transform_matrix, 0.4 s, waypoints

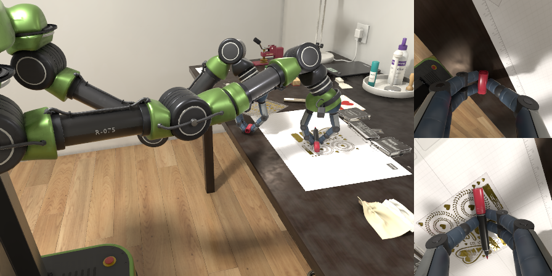R 826 -70 784, -3 3 -100, -88 47 4, 9, tips 0 -14 144, 12 11 147, -12 12 147. L 671 60 783, -9 -4 -100, 80 -60 -4, 9, tips 0 13 144, 12 -13 147, -12 -13 146. Camera 354 -815 1252, 18 86 -48, 97 -22 -4
right matrix: -0.474 -0.880 -0.034 0.826 -0.881 0.473 0.027 -0.070 -0.008 0.043 -0.999 0.784; gripper: 0.009; thumb: 0.000 -0.014 0.144; index: 0.012 0.011 0.147; middle: -0.012 0.012 0.147
left matrix: 0.594 0.800 -0.085 0.671 0.800 -0.598 -0.044 0.060 -0.086 -0.042 -0.995 0.783; gripper: 0.009; thumb: 0.000 0.013 0.144; index: 0.012 -0.013 0.147; middle: -0.012 -0.013 0.146

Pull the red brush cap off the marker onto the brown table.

right matrix: -0.474 -0.880 -0.029 0.827 -0.881 0.473 0.029 -0.070 -0.011 0.039 -0.999 0.778; gripper: 0.014; thumb: 0.000 -0.018 0.145; index: 0.012 0.015 0.147; middle: -0.012 0.015 0.147
left matrix: 0.593 0.800 -0.089 0.671 0.800 -0.598 -0.043 0.060 -0.087 -0.045 -0.995 0.777; gripper: 0.014; thumb: 0.000 0.016 0.145; index: 0.012 -0.017 0.147; middle: -0.012 -0.017 0.147
